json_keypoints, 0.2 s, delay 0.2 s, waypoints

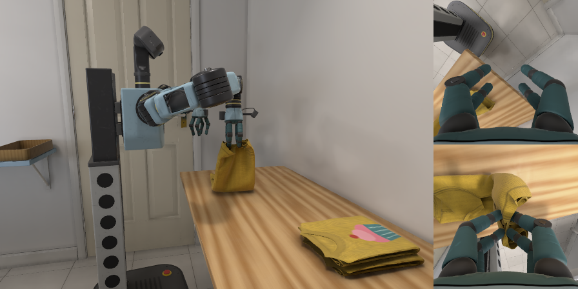R 349 -256 970, -5 -17 -98, -28 -94 17, 1, tips 18 -10 128, 19 7 128, -19 7 128, -19 -9 128. L 351 207 961, 0 0 -100, 78 62 0, 47, tips 18 32 131, 19 -32 131, -19 -32 131, -19 31 131. Base. Camera -41 -1168 1140, 33 93 -17, 94 -33 0
{"right": {"points": [354.7, -236.1, 1088.5, 351.7, -246.2, 968.5, 345.8, -266.1, 972.2], "thumb": [18.2, -10.4, 128.1], "index": [18.6, 6.9, 127.9], "middle": [-18.6, 7.5, 128.3], "ring": [-18.6, -8.7, 128.2]}, "left": {"points": [351.1, 206.8, 1080.5, 377.2, 228.1, 960.5, 324.4, 186.1, 960.5], "thumb": [18.5, 32.0, 131.2], "index": [18.6, -31.6, 131.3], "middle": [-18.6, -31.6, 130.9], "ring": [-18.6, 31.5, 131.3]}, "base": [0.0, 0.0, 0.000]}

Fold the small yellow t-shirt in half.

{"right": {"points": [363.0, -202.5, 1092.5, 357.4, -219.6, 973.5, 351.9, -238.3, 978.1], "thumb": [19.1, 7.9, 118.8], "index": [18.6, -20.7, 109.1], "middle": [-18.6, -21.6, 108.7], "ring": [-18.6, 20.1, 109.7]}, "left": {"points": [350.4, 206.6, 1080.8, 376.7, 228.2, 960.8, 323.5, 185.9, 960.7], "thumb": [18.5, 31.5, 131.2], "index": [18.6, -32.0, 131.3], "middle": [-18.6, -31.2, 131.0], "ring": [-18.6, 31.8, 131.3]}, "base": [0.0, 0.1, 0.001]}
